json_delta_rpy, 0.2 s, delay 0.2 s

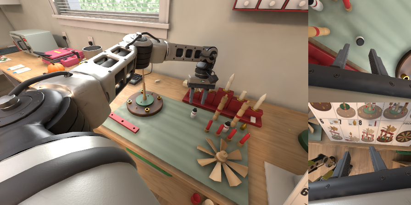R 367 -335 1095, 41 28 -87, 57 -82 0, 44. L 536 255 964, -18 -16 -97, -65 76 0, 45. Base. Head 49 41. Camera 96 63 1329, 50 57 -65, 75 -66 0

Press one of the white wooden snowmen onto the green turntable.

{"left": {"position": {"x": -3.0, "y": -2.1, "z": -17.3}}}
